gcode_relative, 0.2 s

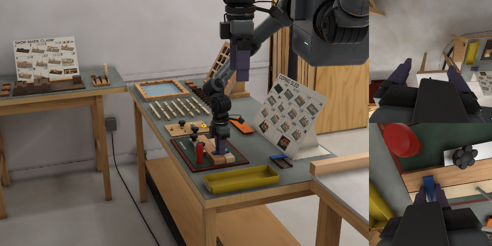R 330 -261 47, 0 0 -100, 25 -97 0, 27. L 371 466 593, 0 0 -100, 0 -100 0, 94. Base. Camera 540 1539 883, -3 -93 -36, -100 4 -2

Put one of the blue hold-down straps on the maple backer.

T1 G91 G1 X0.0 Y0.0 Z0.0 A0.0 B0.0 C0.0 S34.5
